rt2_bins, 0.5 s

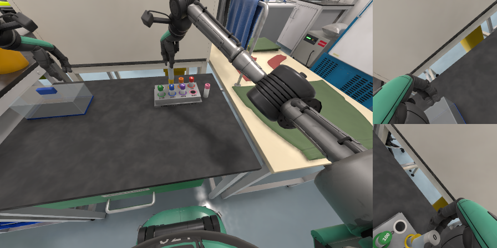R 692 -18 991, -1 0 -100, 93 36 -1, 17, tips 15 30 124, 24 60 125, 6 62 125, -10 43 56, -22 42 51. L 648 381 993, 1 -1 -100, -100 4 -1, 39, tips 15 -20 124, 24 -74 125, 7 -74 125, -10 -41 66, -21 -39 59. Base. Head -8 42. Camera 155 -11 1248, 61 -10 -78, -14 -99 2

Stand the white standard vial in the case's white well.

0 138 166 104 130 129 130 251 128 128 128 128 128 128 128 128 128 128 128 128 128 128 128 132 194 120 128 128 136 150 128 128 128 128 128 128 128 128 128 128 128 128 128 128 128 128 128 128 128 128
